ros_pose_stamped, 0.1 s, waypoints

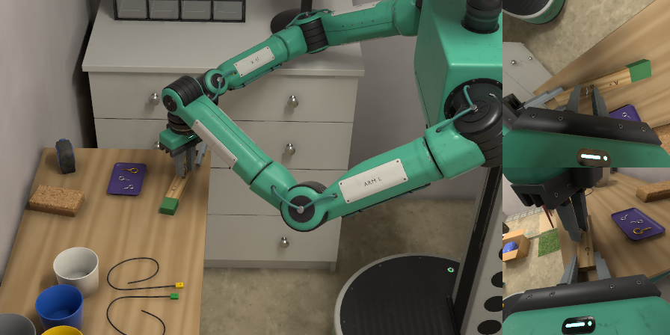R 689 -11 856, 20 86 -47, 97 -23 1, 31. L 697 50 880, 0 0 -100, 71 70 0, 22. Camera 557 1580 2154, -1 -77 -64, -100 0 2
right_pose: {position: {x: 0.6885, y: -0.0106, z: 0.8564}, orientation: {x: -0.670, y: -0.534, z: -0.406, w: 0.317}}
right_gripper: {position: 0.0313}
left_pose: {position: {x: 0.6967, y: 0.0496, z: 0.8804}, orientation: {x: 0.385, y: 0.923, z: 0.000, w: 0.000}}
left_gripper: {position: 0.0224}

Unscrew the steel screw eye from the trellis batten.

right_pose: {position: {x: 0.6882, y: -0.0109, z: 0.8572}, orientation: {x: -0.671, y: -0.533, z: -0.404, w: 0.320}}
right_gripper: {position: 0.0216}
left_pose: {position: {x: 0.6972, y: 0.0490, z: 0.8817}, orientation: {x: 0.428, y: 0.904, z: 0.000, w: 0.000}}
